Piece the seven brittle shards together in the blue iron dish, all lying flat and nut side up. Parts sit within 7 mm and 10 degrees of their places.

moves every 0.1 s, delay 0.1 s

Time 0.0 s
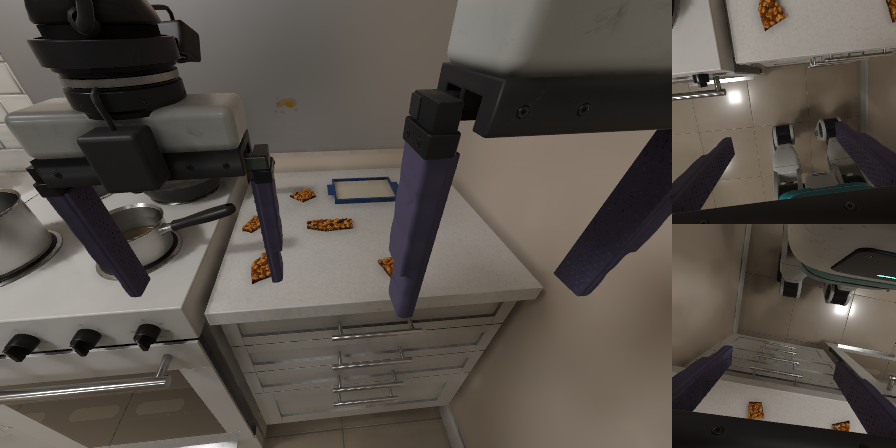C537 R529541286500600500401500487128e602487274 L467554301500600500599500513128e399496269 E492537

hold
B500500505
B502500518
B504500534
B505500548
L498500500 B505500559
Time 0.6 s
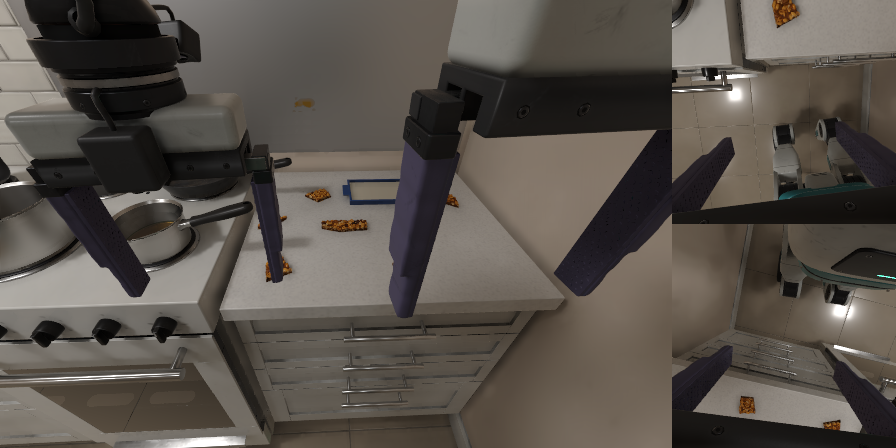C537 R529541286500600500401500487128e602487274 L467554301500600500599500513128e399496269 E492537

R499500500 B506501565
B506501565
B506500560
B505500550
B504500537
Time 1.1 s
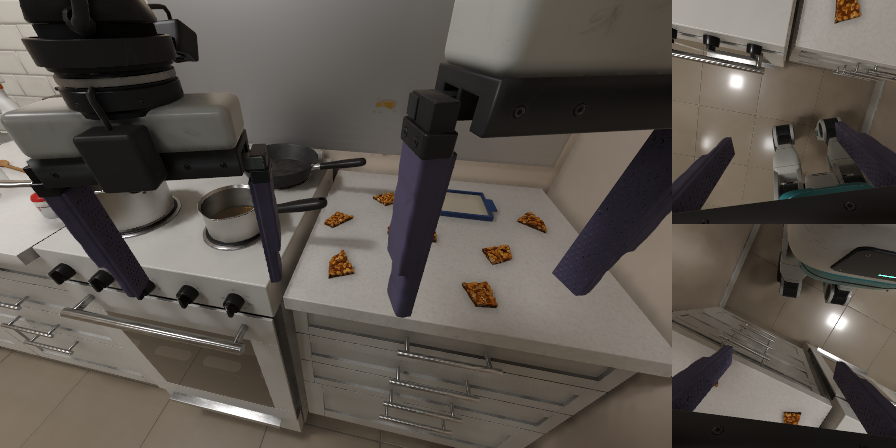C537 R529541286500600500401500487128e602487274 L466554301500600500599500513128e399496269 E492537

L501500500 B502500521
B504500510
R502500499 L502500500 B513500515
B528501532
R498501503 L498501503 B543502548
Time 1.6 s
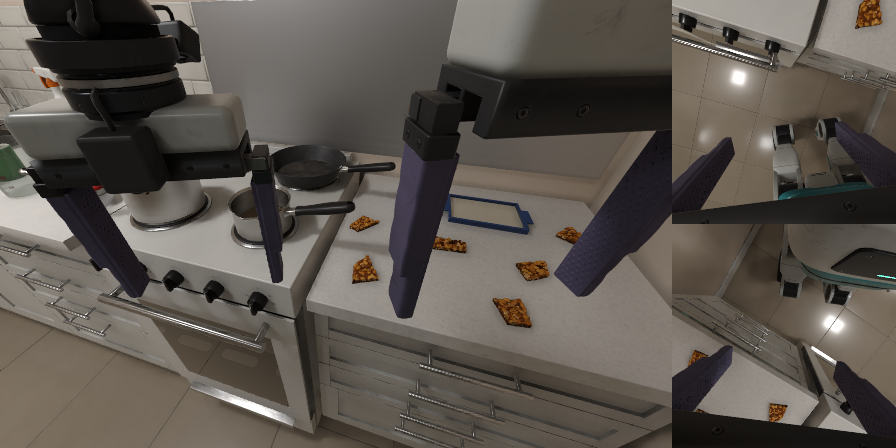C537 R529541286500600501401500487128e601487275 L467554301500600501599500513128e399496270 E492537

B552503558
L498501501 B554503562
B549502558
B540502547
B527501532
